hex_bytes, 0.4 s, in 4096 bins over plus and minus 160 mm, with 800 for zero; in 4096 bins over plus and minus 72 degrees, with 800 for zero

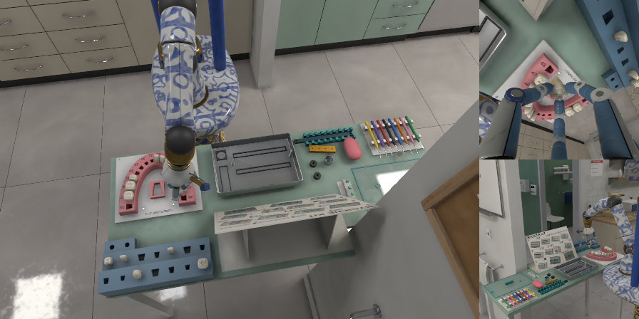R -186 892 408, -18 98 -5, -87 -19 -45, 23, tips 0 -20 146, 17 9 146, -17 10 146. Base. Camera 1030, 0 87 50, 100 0 0

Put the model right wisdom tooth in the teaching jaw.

7C97499AA7FB7F0876F10800800800800800800800800800800800800
